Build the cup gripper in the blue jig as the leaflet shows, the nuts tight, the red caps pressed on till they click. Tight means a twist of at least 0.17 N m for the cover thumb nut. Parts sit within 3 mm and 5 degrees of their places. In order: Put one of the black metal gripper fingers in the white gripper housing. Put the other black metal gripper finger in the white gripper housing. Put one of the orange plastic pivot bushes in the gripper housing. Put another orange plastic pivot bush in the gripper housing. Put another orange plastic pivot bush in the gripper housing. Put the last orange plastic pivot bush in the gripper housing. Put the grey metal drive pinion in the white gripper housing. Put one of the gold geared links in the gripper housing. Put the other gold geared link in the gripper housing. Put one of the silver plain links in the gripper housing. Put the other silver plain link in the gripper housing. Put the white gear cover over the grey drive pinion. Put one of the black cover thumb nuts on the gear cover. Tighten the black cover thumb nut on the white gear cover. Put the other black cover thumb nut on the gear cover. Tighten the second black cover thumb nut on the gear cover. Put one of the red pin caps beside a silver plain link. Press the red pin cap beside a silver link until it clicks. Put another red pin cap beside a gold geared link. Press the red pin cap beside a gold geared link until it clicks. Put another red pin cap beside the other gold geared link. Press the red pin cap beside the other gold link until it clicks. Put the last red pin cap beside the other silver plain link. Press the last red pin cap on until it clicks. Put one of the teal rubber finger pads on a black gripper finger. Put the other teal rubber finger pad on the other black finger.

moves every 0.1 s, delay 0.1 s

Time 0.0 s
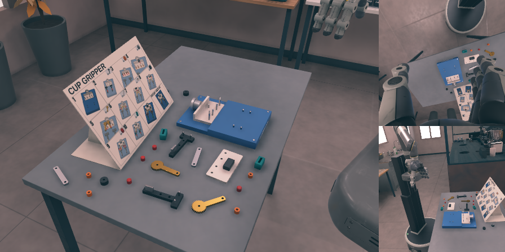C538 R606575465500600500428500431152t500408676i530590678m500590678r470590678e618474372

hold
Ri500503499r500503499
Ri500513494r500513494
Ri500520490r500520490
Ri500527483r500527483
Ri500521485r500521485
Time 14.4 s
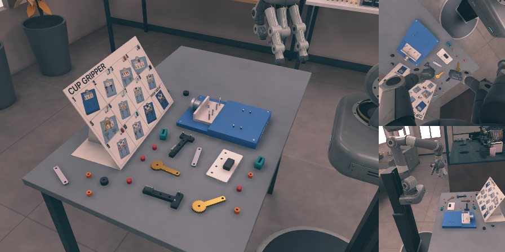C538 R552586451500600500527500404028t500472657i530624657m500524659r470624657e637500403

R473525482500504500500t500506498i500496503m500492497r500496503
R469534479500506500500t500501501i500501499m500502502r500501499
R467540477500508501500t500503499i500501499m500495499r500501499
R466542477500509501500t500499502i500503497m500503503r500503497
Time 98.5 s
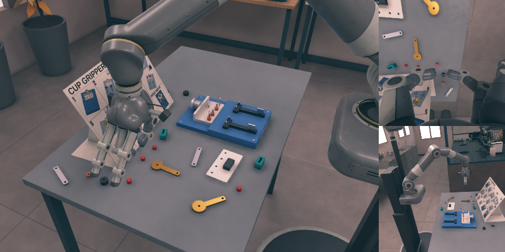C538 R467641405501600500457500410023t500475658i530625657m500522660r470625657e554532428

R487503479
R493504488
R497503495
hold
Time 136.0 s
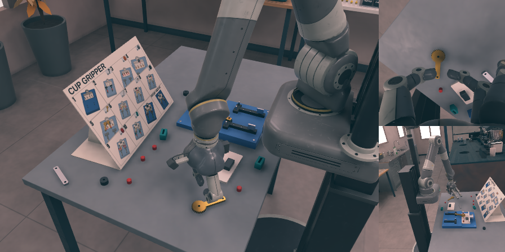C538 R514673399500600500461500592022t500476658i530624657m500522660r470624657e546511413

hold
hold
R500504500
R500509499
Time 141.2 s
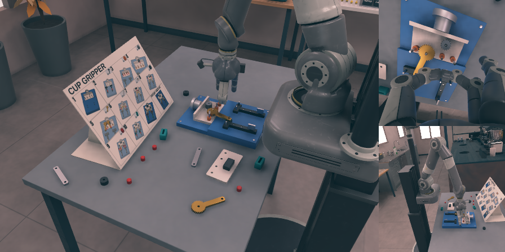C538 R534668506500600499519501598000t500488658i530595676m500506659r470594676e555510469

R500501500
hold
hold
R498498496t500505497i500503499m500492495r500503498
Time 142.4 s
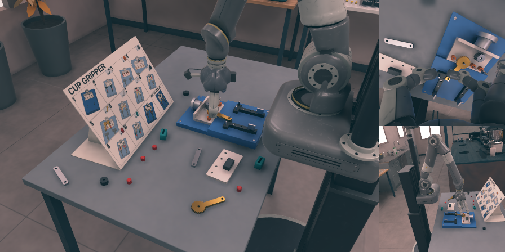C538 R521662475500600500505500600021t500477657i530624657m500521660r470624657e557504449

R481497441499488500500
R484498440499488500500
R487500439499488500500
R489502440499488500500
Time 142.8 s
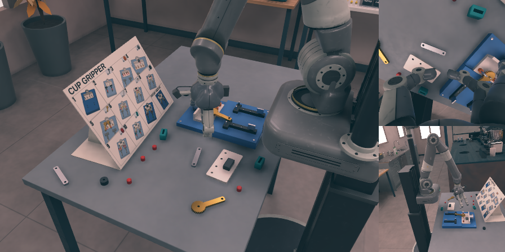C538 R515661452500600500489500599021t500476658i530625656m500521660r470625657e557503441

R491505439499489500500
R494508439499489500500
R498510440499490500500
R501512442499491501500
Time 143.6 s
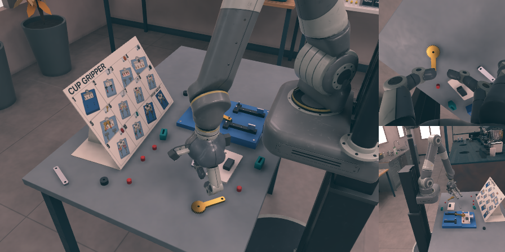C538 R514670403500600500463500593022t500476658i530625656m500521660r470625657e549508418

R501508488
R500504495
hold
hold
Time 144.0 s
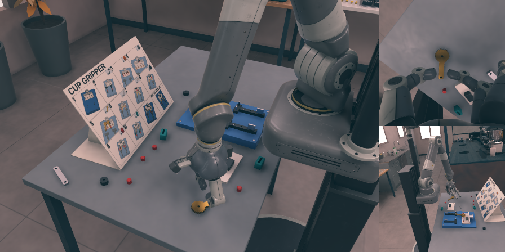C538 R515673398500600500462500593022t500476658i530625656m500521660r470625657e546511413

R501505501
R501511501
R500517501
R500520501
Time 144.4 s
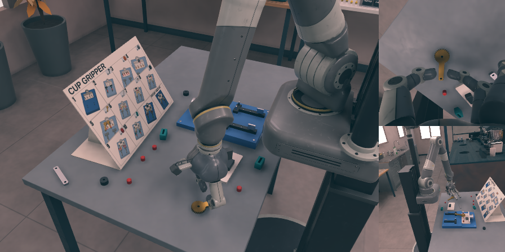C538 R515677398500600500462500593022t500476658i530625656m500521660r470625657e541514412

R500518501
R500513500
R500508500
R500505500
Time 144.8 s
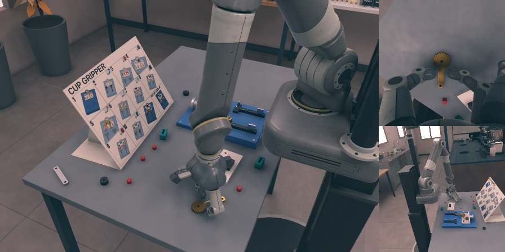C538 R515684398500600500462500593022t500476658i530625656m500521660r470625657e536518409

hold
R500501500
hold
hold
Rt500505500m500495500
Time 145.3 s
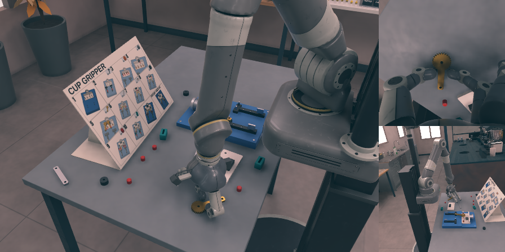C538 R515685398500600500462500593022t500476658i530625656m500521660r470625657e535519409

hold
Rt500505500m500495500
Rt500499500m500495500
Rm500495500
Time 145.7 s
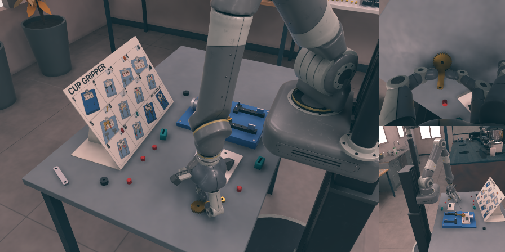C538 R515685398500600500462500593012t500481658i530625656m500516660r470625657e535519409

Rm500495500
Rt500501500i500500501m500499499
Rt500504498i500498502m500495497r500498502
Rt500507497i500493506m500492495r500494505
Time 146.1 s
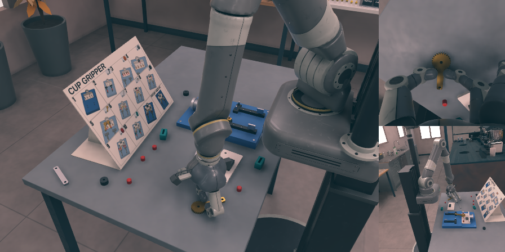C538 R515685398500600500462500593010t500479658i530625656m500513660r470625657e535519409

Rt500505498i500493506m500494497r500491508
Ri500492506m500495498r500492507
R500501500i500492506r500492506
Ri500492506r500493505
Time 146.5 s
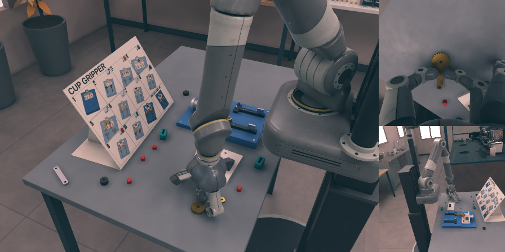C538 R515685398500600500462500593008t500480658i530616664m500512660r470616664e535519409

Ri500492505
Rt500505498i500492505m500493496r500497502
Ri500492505m500492496
R501501499t500506497i500492505m500491495r500498502
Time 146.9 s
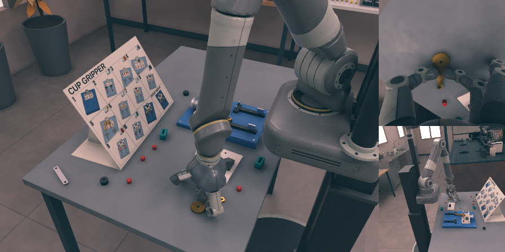C538 R515684399500600501462499593008t500480658i530609668m500512660r470610669e535519408

R501498499t500507497i500492505m500490494
R501495499t500507496i500492505m500489493
R501493500i500492505m500490494r500498501
R500491501t500505497i500493503m500492495r500497502
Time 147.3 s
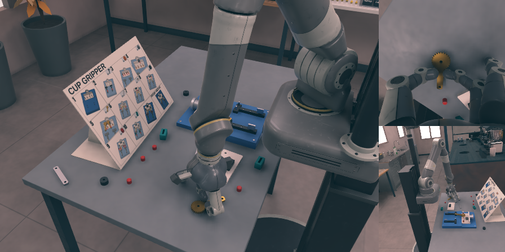C538 R515683398500600500462499593008t500481658i530603673m500512660r470608670e537518408

R500489501t500503498i500496502m500495497r500497502
R500489502
R501490508t500504498i500498500m500494497r500499500
R500491516m500493496
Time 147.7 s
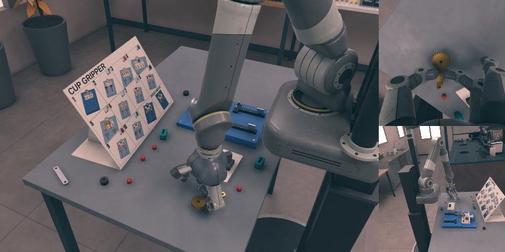C538 R515679399500600500462500593008t500481658i530598675m500512660r470605672e540515411

R499489525t500505497i500498500m500492496r500499500
R498485532t500506497m500491495r500496502
R498482541500502500500t500507496i500500501m500490494r500495503
R497481548500505500500t500508496m500489494r500495503
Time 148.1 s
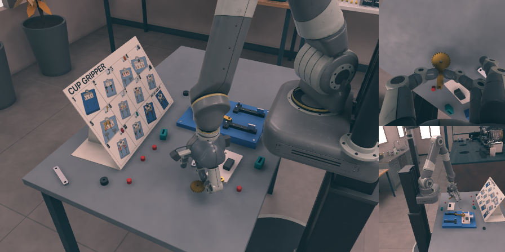C538 R514673411500600499462500593008t500480658i530595676m500512660r470602673e543511420

R498481554500508500500e519488535
R498481557501511499500t500509495i500499500m500488493e521490532
R500482558501514499500e520492525
R502484558501515500500
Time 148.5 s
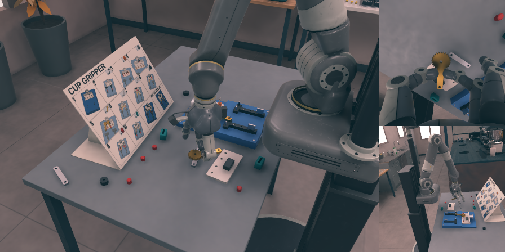C538 R513664439500600499479501598008t500481659i530594676m500512660r470599675e554505438

R504487559501515500500
R506490560501515500500
R509494560500515499500
R512497559501515499500
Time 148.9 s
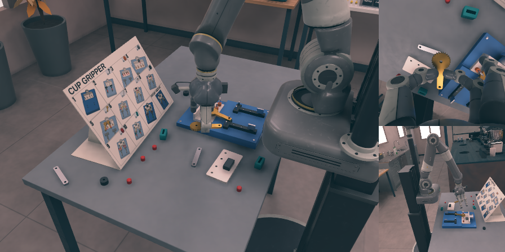C538 R515659465500600499501501600008t500481659i530595676m500512660r470599675e559503447

R516500558501514500500
R520504556501511500500
R523508553501507500500
R524510548501504500500
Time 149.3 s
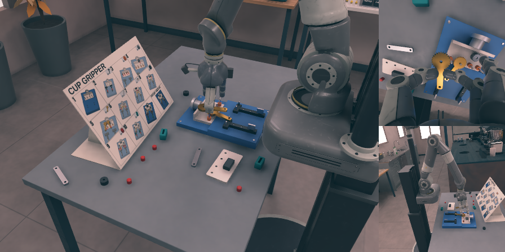C538 R522660487500600499517501598008t500481659i530595676m500512660r470599675e558504454

R524511539
R522511530
R517510522
R512508515
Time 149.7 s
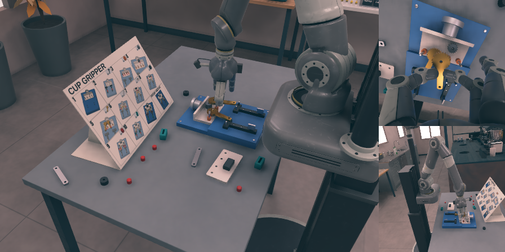C538 R532665503499600499520501598008t500481659i530595676m500512660r470599675e557508465

R507506508
R502505502
R500503500
hold
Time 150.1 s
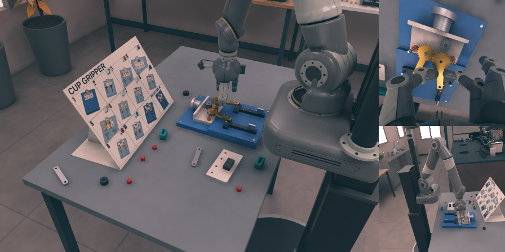C538 R534668506500600499520501598008t500481659i530595676m500512660r470599675e556510470

hold
R500500500
R500501501499500500500
R500501501
R500501501
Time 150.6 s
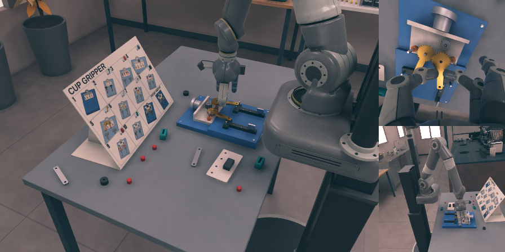C538 R534669507500600499520501598008t500481659i530595676m500512660r470599675e556510471

R500503500
R500505500
R500508500
R500510500
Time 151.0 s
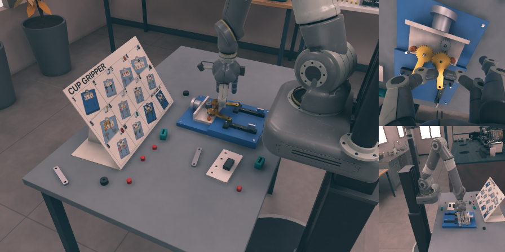C538 R534671507500600499520501598008t500481659i530595676m500512660r470599675e554512473

R500507500
hold
hold
R501500500t500507496m500491495
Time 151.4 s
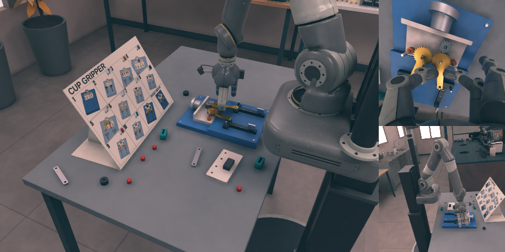C538 R534673507500600499520502598008t500481659i530595676m500512660r470599675e553513474

R500501500t500502499m500497499
R500501500t500499500m500501500
Rt500497500m500502500
Rt500496500m500504500
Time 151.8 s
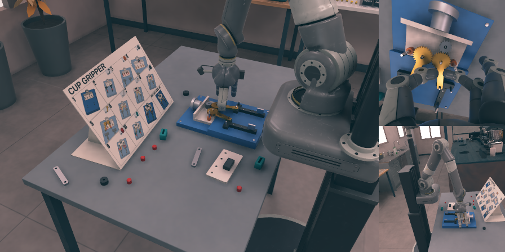C538 R534674507500600499520501598008t500481659i530595676m500512661r470599675e553513475

R500499500t500493500i500509496m500509500r500507496
R500495500t500497500i500519490r500514491
R500490498i500520488r500515490
R499486492499499500500i500516489r500515490
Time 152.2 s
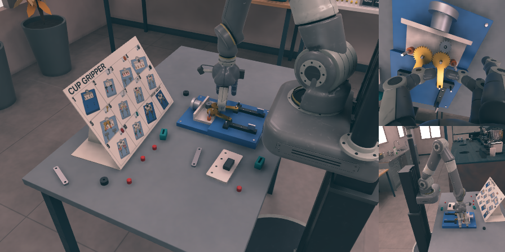C538 R534673507500600499520501598021t500475658i530604672m500520660r470605672e554512474

R497484485499498500500i500512491r500513490
R494484475500493500500t500501500i500509493r500509493
R492486466500486500500r500504496
R485488459500477500500i500502498r500505496
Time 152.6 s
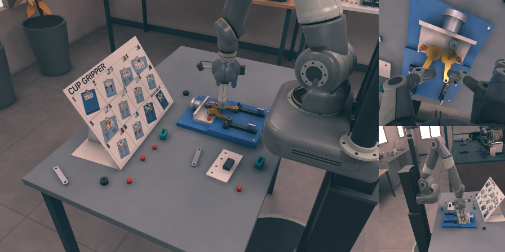C538 R533666500499600498514502599022t500476658i530623659m500522660r470620661e558508466

R478490456500471500500
R472492457500467500500
R469494459500464500500i500503497
R466496462499463500500
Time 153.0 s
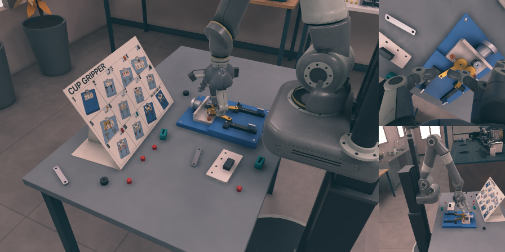C538 R522661479500600499466501594022t500476658i530622659m500522660r470625657e560504453

R465497464499463500500
R464497467499463500500
R463498468499462500500
R462499469500462501500
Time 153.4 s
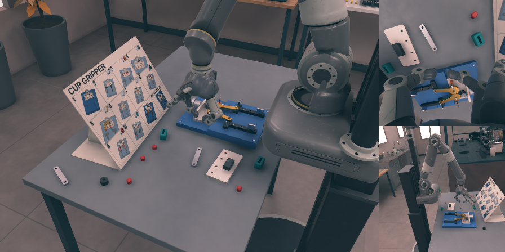C538 R509660465501600500424501565022t500476658i530622659m500522660r470625657e556505450

R460499471500462501500
R460499471499462500500
R459500472499463501500
R457500473499464501500
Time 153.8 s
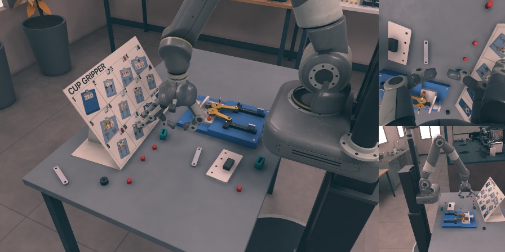C538 R492659451501600500401501511022t500476658i530622659m500522660r470625657e547508450

R455500473500465501500
R453500473500466501500
R451501473499469501500e471521506
R449501474499477501500e469524504
